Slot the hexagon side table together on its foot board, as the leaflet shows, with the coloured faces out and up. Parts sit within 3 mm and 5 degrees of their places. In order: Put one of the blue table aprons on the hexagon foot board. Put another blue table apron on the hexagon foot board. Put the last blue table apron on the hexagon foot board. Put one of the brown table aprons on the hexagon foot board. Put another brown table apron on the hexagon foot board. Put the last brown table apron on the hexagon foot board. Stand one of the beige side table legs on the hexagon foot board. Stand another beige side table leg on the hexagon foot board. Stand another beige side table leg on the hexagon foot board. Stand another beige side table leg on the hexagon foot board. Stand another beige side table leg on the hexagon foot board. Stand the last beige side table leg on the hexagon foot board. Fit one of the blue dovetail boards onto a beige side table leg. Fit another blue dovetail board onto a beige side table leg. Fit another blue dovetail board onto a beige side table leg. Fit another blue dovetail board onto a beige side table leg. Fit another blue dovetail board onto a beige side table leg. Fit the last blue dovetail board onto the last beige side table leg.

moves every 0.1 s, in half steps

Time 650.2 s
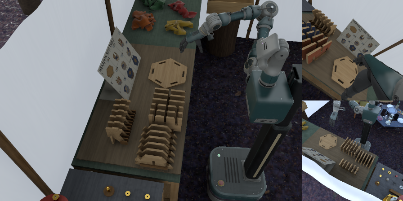C552 R549777562501600500400501508096t515488623i521606624m504606625r487607622l472604602e652731586

R501498498
hold
Ri501500500r500489501l500498501
Ri502500500m501500500r500458494l502476507
Rm502500500r502437467l506446496
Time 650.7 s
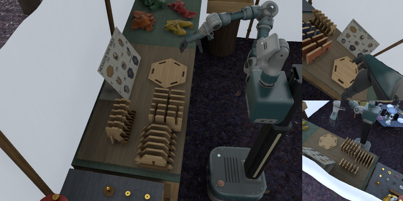C552 R549777562501600500400501508096t515488623i523605624m505606625r487574619l473587608e652731586

Rm502500500r503452448l507440467
Ri501500500l505464455
Rl501491467
Rl500501485
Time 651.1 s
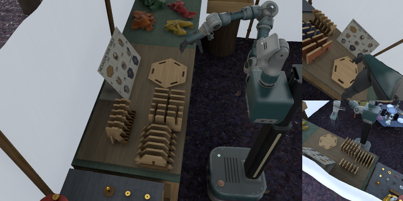C552 R549777562501600500400501508096t515488623i524605624m506606625r490540571l479538564e652731586

Rr500500498l500501496
R501498498r500500496l500501497
R501490498r500500498e500492500
R501478498r500500498e500480500
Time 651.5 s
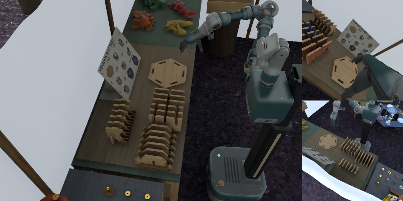C552 R549775562501600500400501508096t515488623i524605624m506606625r490540568l478539560e652730586

R499466496e501468502
R499458496e501460502
R501450496e502454499
R501442498e502454499
